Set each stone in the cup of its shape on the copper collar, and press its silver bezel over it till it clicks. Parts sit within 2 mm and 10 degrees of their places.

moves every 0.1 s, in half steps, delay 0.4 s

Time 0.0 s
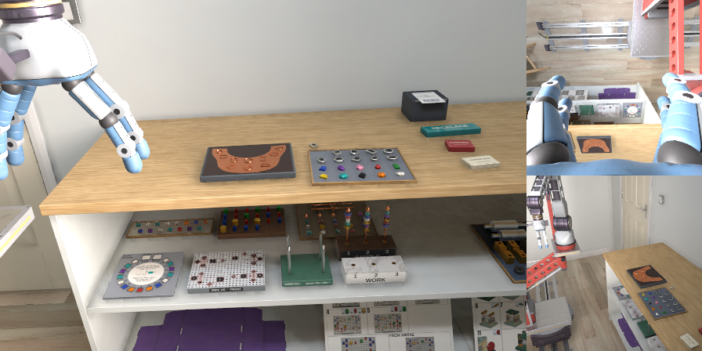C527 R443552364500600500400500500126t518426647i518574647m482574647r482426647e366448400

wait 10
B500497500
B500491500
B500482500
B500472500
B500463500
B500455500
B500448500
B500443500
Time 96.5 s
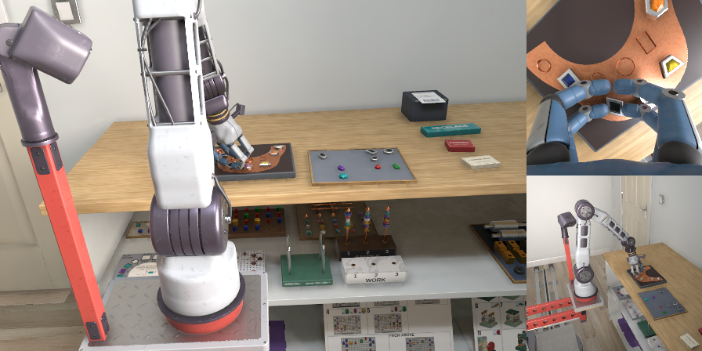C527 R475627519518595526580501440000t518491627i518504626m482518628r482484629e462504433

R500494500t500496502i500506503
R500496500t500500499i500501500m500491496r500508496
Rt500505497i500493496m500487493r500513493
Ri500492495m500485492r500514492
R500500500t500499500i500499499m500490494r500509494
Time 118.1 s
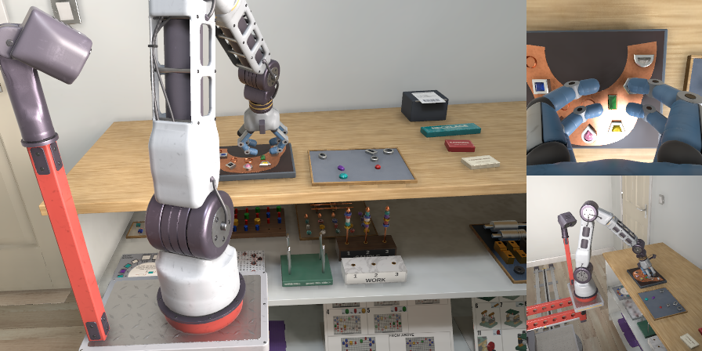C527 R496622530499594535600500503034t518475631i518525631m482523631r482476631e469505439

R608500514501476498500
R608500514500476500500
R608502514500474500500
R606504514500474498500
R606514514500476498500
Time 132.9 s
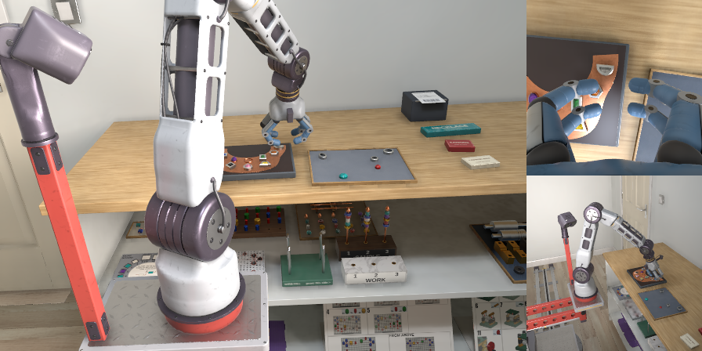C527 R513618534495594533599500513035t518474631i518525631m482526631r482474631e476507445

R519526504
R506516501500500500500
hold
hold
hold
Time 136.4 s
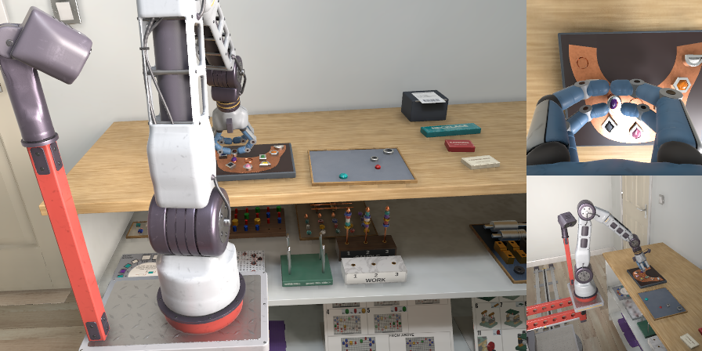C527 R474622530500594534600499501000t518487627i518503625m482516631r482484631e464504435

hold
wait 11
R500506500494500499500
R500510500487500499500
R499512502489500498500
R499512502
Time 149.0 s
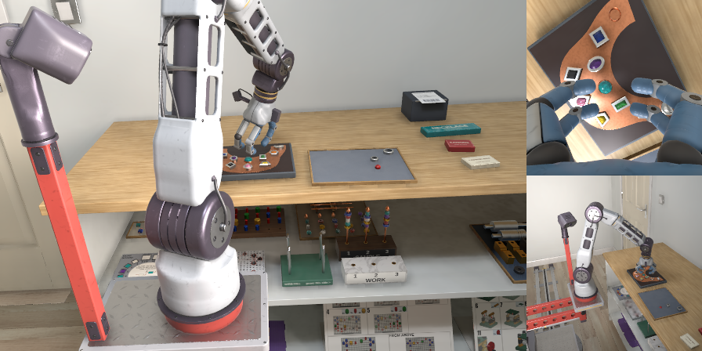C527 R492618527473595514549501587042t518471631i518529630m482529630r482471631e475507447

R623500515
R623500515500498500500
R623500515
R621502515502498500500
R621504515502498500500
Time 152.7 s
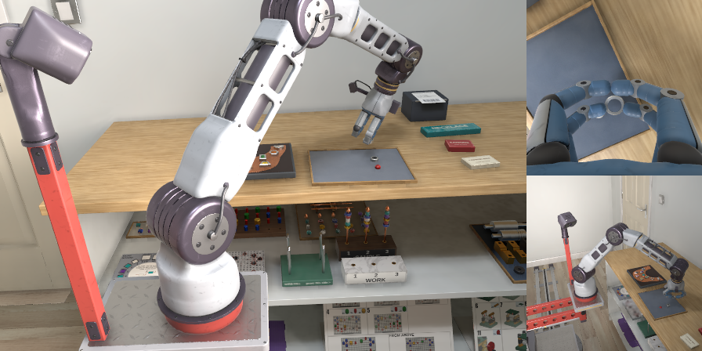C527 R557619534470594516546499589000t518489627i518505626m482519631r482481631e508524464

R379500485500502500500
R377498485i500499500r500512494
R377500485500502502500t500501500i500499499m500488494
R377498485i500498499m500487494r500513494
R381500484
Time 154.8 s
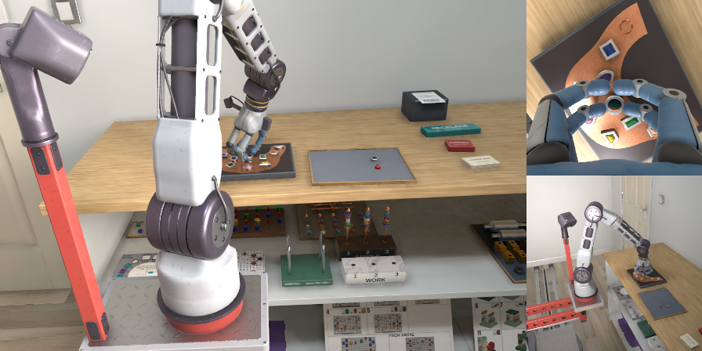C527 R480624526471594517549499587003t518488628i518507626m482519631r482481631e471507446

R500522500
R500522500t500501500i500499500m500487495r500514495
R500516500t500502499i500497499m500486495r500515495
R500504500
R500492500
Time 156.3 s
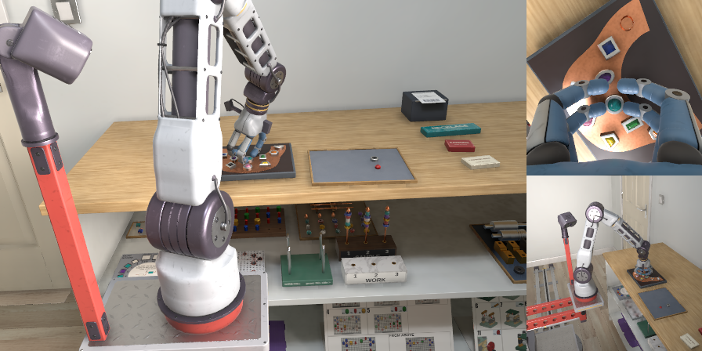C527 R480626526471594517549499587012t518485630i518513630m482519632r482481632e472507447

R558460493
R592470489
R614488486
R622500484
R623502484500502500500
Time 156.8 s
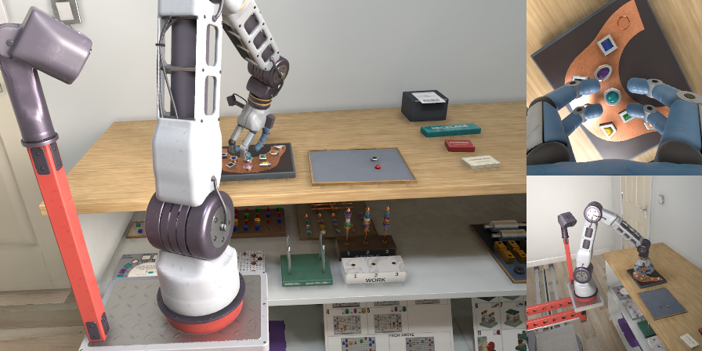C527 R486620525471594517549499587032t518476631i518524630m482524630r482476630e472506444

R625502483
R625500483
R623500484
R622502484
R623514484498502499500
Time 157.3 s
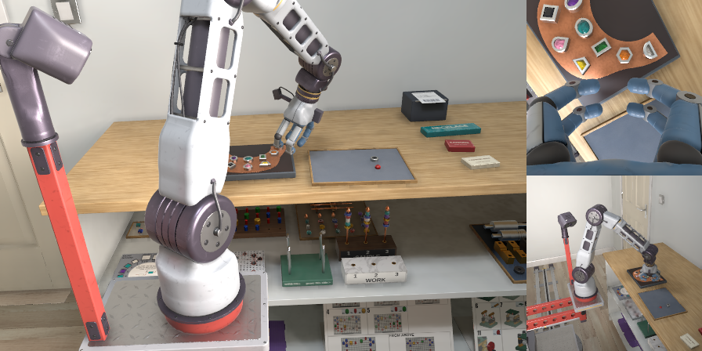C527 R519618520470594518550499587032t518476631i518524630m482524631r482476631e485509448

R622526484
R604534486
R584536489
R552530494
R526522498
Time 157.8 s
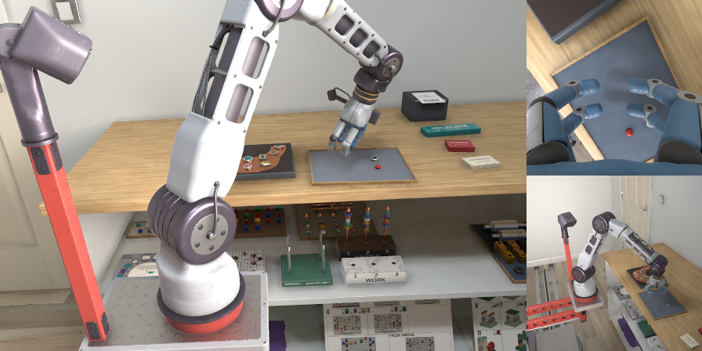C527 R553621515470594517551500586032t518476631i518524630m482524631r482476631e505518453

R508510500
hold
hold
R500512500t500505500i500497500m500497500r500503500
R500522500t500509500i500493500m500493500r500507500
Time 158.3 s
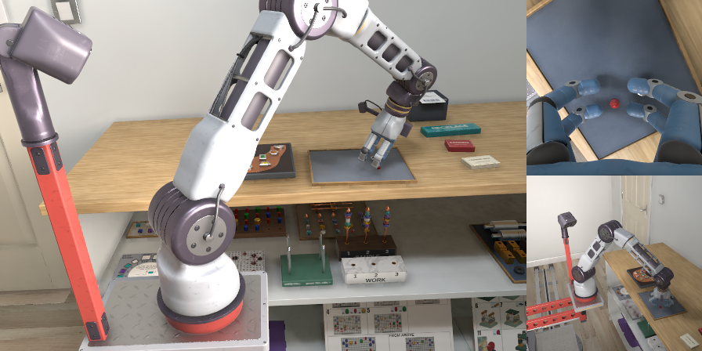C527 R566627513471594517551500586032t518476631i518524630m482524631r482476631e514524456

R500516500t500511500i500490500m500490500r500510500
Rt500510500i500489500m500489500r500511500
Rt500498499i500498499m500498499r500502499
Rt500500498i500495497m500495497r500505497
Rt500498500i500498500m500497500r500502500
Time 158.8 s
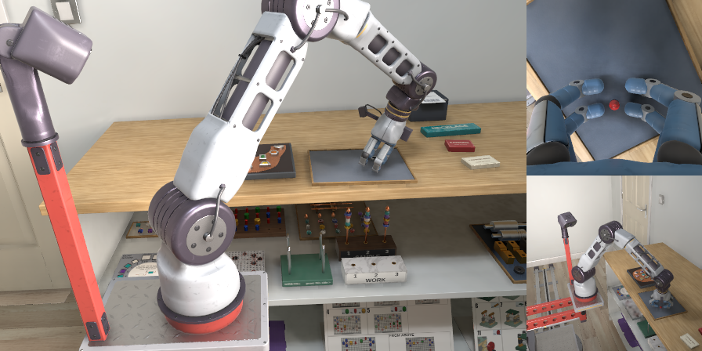C527 R566630513471594517551500586018t518484631i518518631m482518631r482482631e515525457

Rt500503501i500497501r500503501
Rt500504501m500501501r500499501
Rt500501499i500499499m500498498r500502498
Rt500501498i500496498m500495497r500505497
R500498500t500504497i500492496m500490496r500510496
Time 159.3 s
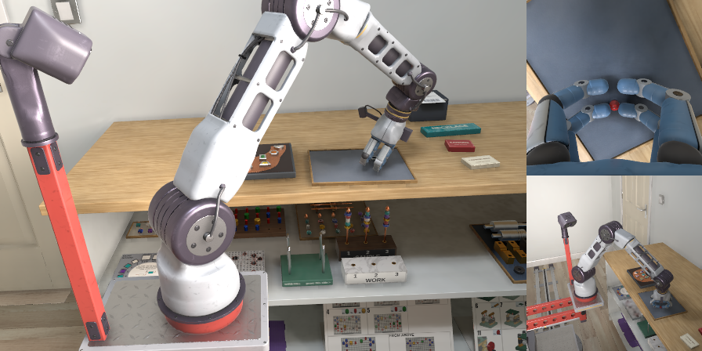C527 R566630513471594517551500586009t518486630i518511630m482513631r482487631e515525457

R500486500t500505498m500490496r500510496
R494472501
R469462509i500498499
R439458518t500498502i500505503m500497499r500503499
R407460526
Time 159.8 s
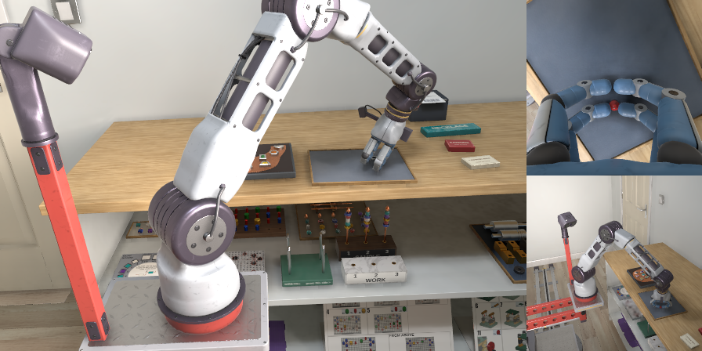C527 R566630513471594517551500586000t518491628i518506628m482512631r482487631e515525457

R390468530
R382482532m500496498r500504499
R382494532
R382498532m500495498r500505499
R382500532r500505498
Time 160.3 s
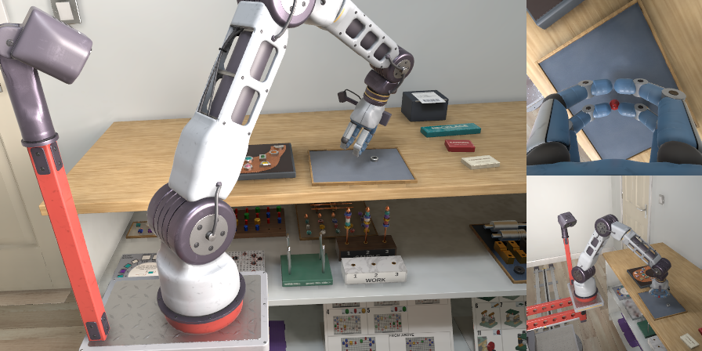C527 R550620517471594517551500586002t518490630i518509630m482512632r482487631e505518454

R382500532500498502500m500494497r500506497
R382500532
R382498532
R382500532m500493497r500507496
R382500532m500493496
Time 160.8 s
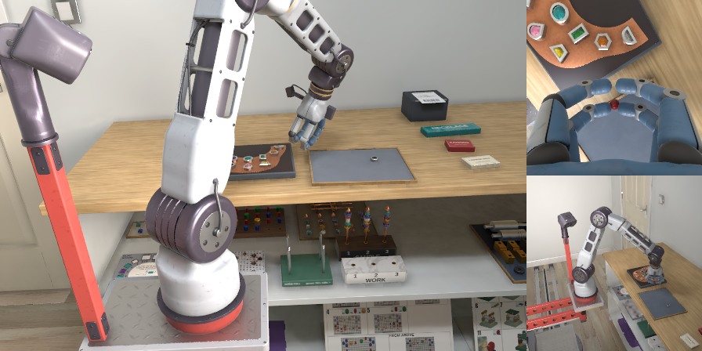C527 R517618527471594517551500586004t518490630i518510630m482512632r482488632e487511452

R382500532r500508495
R382500532m500492496
R388502530
R404516527m500491495r500509494
R427528521
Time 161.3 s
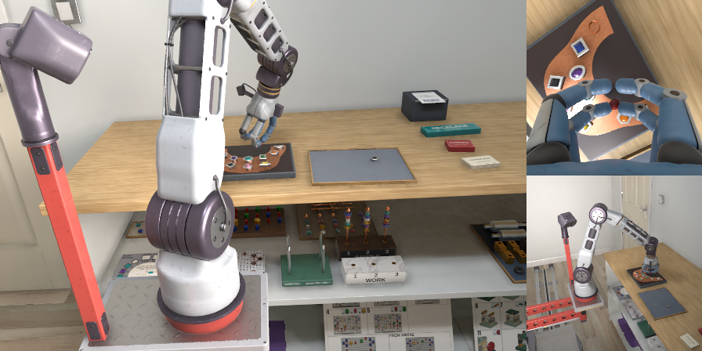C527 R485618536471594516550500587004t518490630i518510630m482512632r482488632e475509451

R456528512
R481522506m500490494r500510493
R495512503
R498504500m500489494
Rm500489493r500511493
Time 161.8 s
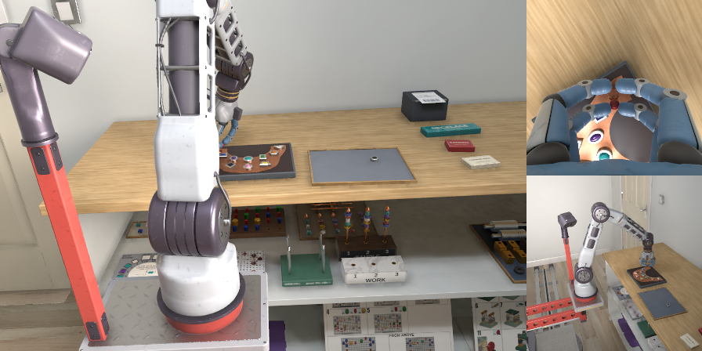C527 R459623543471594516550500587004t518490630i518510630m482512632r482488632e466510457

Rm500488493r500511494
Rr500512494
R503500497505500503500m500488492r500512493
R503502497507500504500m500487492
R503504497r500513493
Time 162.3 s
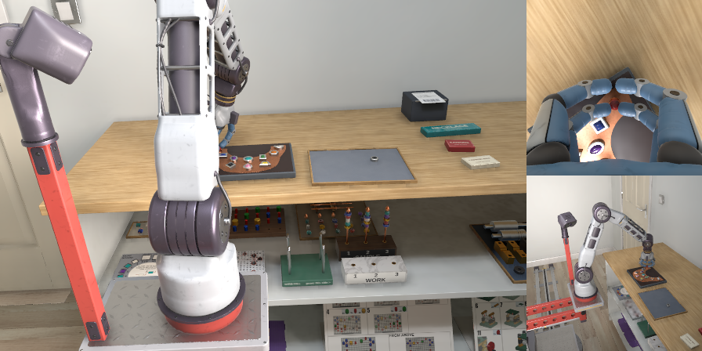C527 R458625544471594517550500587004t518490630i518510630m482513632r482488631e466510458

R502504500
R500504500m500486491
Rr500514493
Rr500514492
Rm500485490r500515492
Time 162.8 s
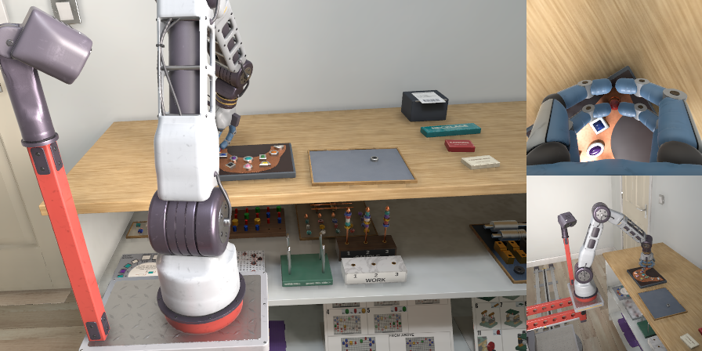C527 R458625543469593520550498587004t518490630i518510630m482512632r482488631e467510457

hold
Rm500484490
Rm500484489r500516491
R500498500
Rm500483489
R500498502500500498500r500517490
R499500502m500483489
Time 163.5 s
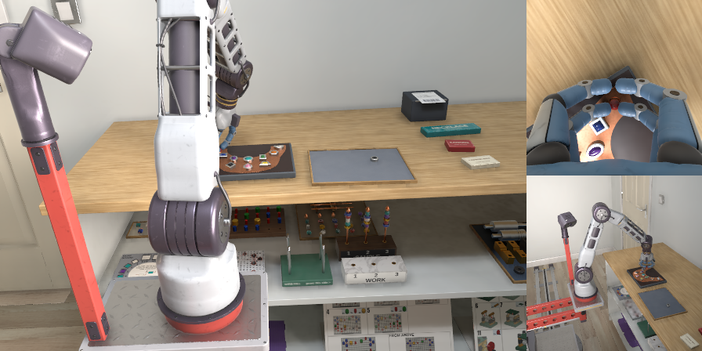C527 R458625543469593520550498587004t518490630i518510630m482512632r482488631e467510457

R498504500m500483488r500518489
Rm500482488
R500504500
R500504500r500519488
hold
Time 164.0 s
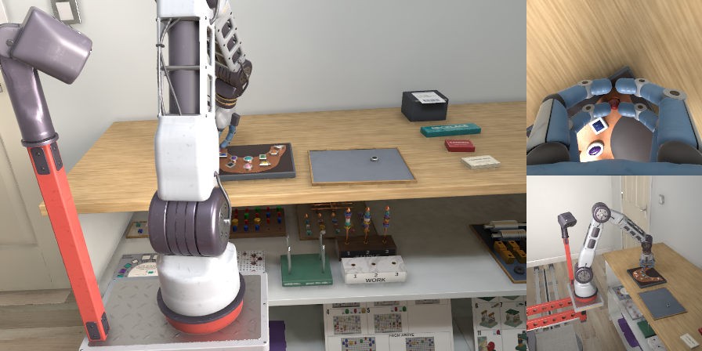C527 R458625544470593519550498587004t518490630i518510630m482512631r482487632e467510457

Rm500481487
Rr500520487
hold
Rt500497500i500503500m500483487r500518487
R500504500t500494500i500507500m500487488r500514488
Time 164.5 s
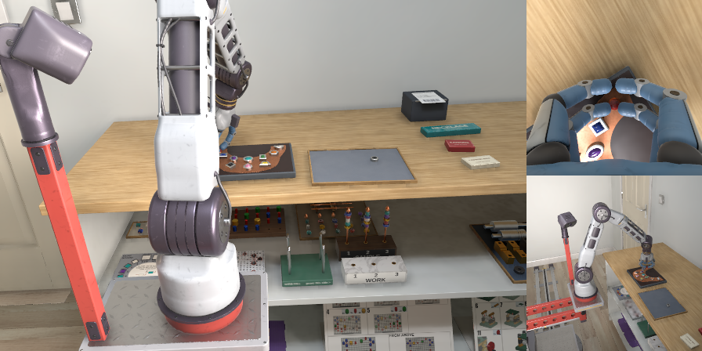C527 R458626544470593519550498587004t518490630i518510630m482512631r482487632e467510457

Rt500491501i500510501m500491489r500510489
Rt500489501i500511500m500496490r500505490
R500496500t500490500i500510500m500500493r500500492
R500486500m500502496r500498495
R508474498m500503499r500496498
R532464497m500505502r500495502
R562462492m500509506r500491506
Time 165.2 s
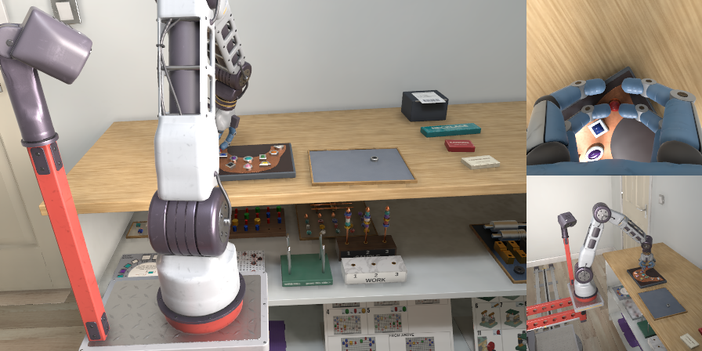C527 R458627544470593519550498587026t518479631i518520630m482514625r482487626e467510458

R591476487498500499500m500509507r500492507
R611490482r500493505
R617498483
R617500483
R619502483
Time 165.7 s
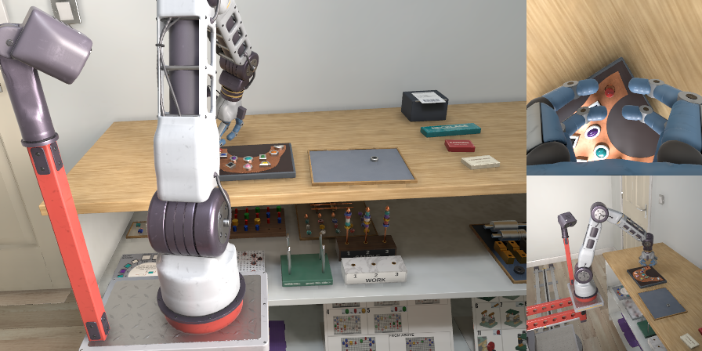C527 R465619542470593520550498587035t518474630i518525630m482519626r482481625e468508453

R619500481
R617500481
R617500483498500499500
R617502483
R619502483
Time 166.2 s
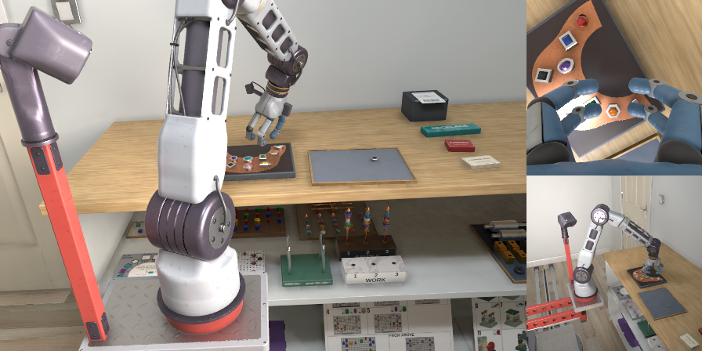C527 R497618537470593519550499587035t518474630i518525630m482525630r482474630e479510454

R619500483
R617504483
R617516481498502499500
R613528482
R597534486
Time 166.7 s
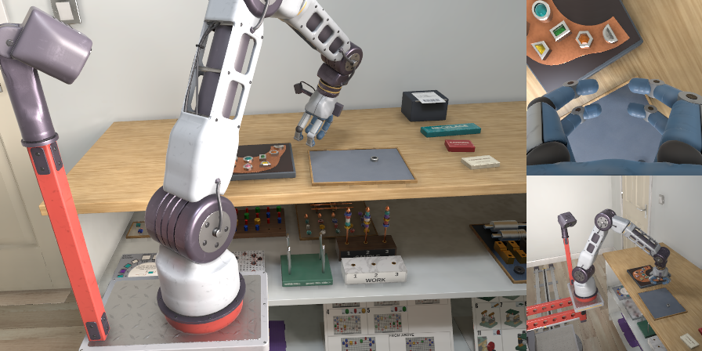C527 R533618531470594518550500587035t518474630i518525630m482525630r482474630e497516458

R575534489
R544528494
R520520497500500498500
hold
hold
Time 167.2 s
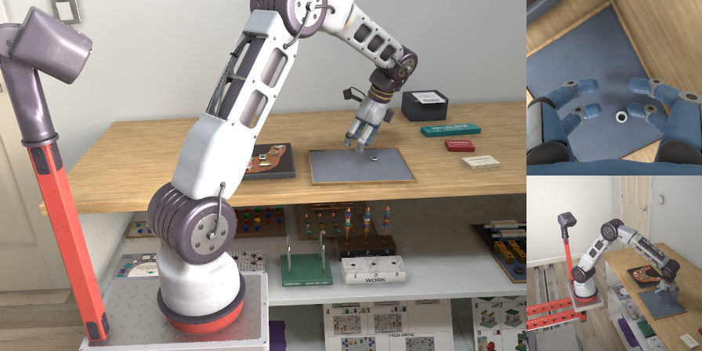C527 R562624526470594517551500586035t518474630i518525630m482525630r482474630e514527462

hold
hold
R470478505t500504500i500498500m500498500r500502500
R439456510t500502500i500499500m500499500r500501500
R409454515t500504499i500496499m500495499r500504499
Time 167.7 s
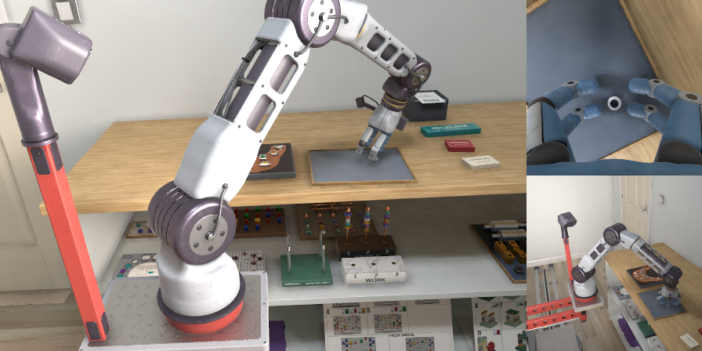C527 R566627525471594517550500586035t518474630i518525630m482525630r482474630e516529463

R391468517t500502500i500498500m500498500r500502500
R383482517t500500499i500498499m500498499
R383494517t500502499i500495498m500495498r500505498
R383500517t500499500i500500501m500500501r500500501
R383500517t500501500i500497500m500497500r500503499
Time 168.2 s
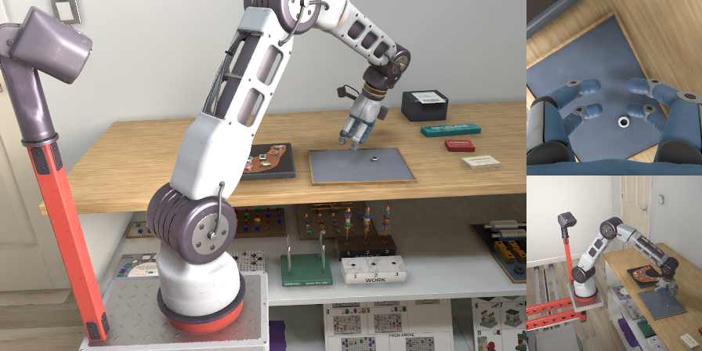C527 R551620528471594517551500586030t518477630i518523630m482522630r482477630e507522461

R383498519500498502500t500499501i500502501m500502501r500498501
R383498519t500500501
R383500517i500502501
R381500517
R381500517
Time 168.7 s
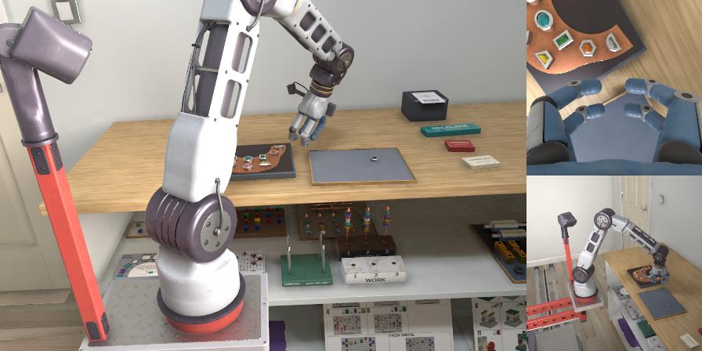C527 R519618533471594517550500586026t518478630i518520630m482520630r482480630e489513457

R383500517
R383500519
R387500518
R403506514
R423512512
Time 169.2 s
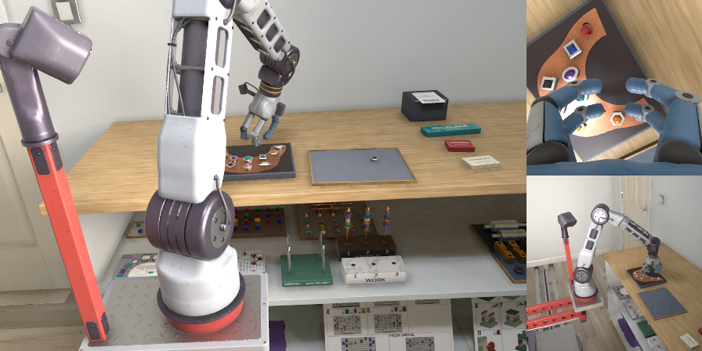C527 R486618539471594517550500587028t518478631i518522631m482521630r482478630e476510454

R452516507
R478516503
R494510501
hold
hold
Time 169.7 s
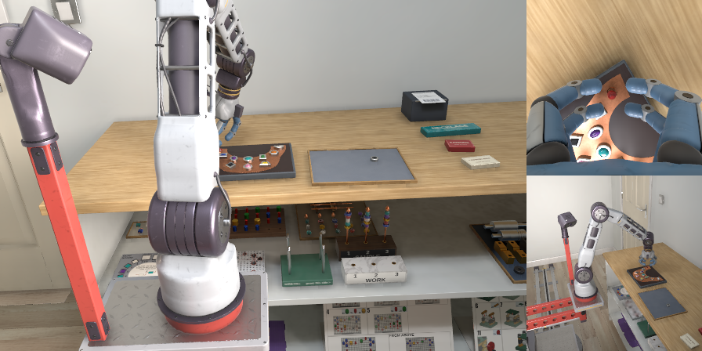C527 R459621543471594517550500587028t518478631i518522631m482521630r482478630e467509455

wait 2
R500502500499500496500
R500504500499500494500
R498504500495500489500
R498506500494500483500
R496508501491500478500
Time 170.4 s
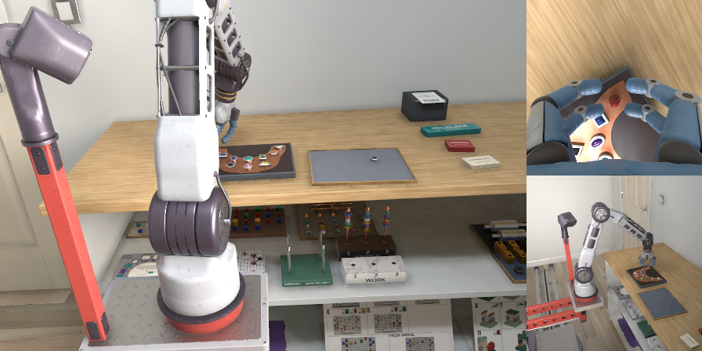C527 R459622543470594517550500587028t518478631i518522631m482521630r482478630e466509456

R496508501490500476500
R499506502492500475500
R499506502493502479500
R498504500495502489500
hold
